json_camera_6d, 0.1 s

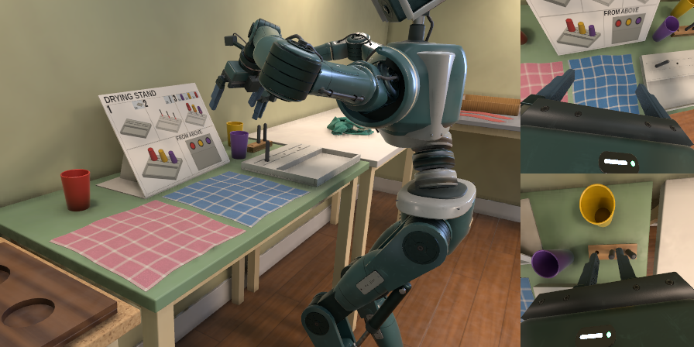R -11 -225 1656, -34 84 42, 39 -28 88, 32. L -69 -184 1109, -38 61 69, 80 -16 58, 110. Base. Camera 436, 3 -95 -31
{"right": {"position": [-0.011, -0.225, 1.656], "rotation": [-0.856, -0.460, 0.237, 0.392, -0.277, 0.877], "gripper": 0.032}, "left": {"position": [-0.069, -0.184, 1.109], "rotation": [-0.465, -0.774, 0.430, 0.799, -0.157, 0.581], "gripper": 0.110}, "base": [0.000, 0.000, 0.000]}

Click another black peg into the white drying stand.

{"right": {"position": [-0.011, -0.227, 1.661], "rotation": [-0.855, -0.462, 0.237, 0.394, -0.280, 0.876], "gripper": 0.032}, "left": {"position": [-0.069, -0.183, 1.109], "rotation": [-0.465, -0.774, 0.430, 0.799, -0.157, 0.581], "gripper": 0.110}, "base": [0.000, 0.000, 0.000]}
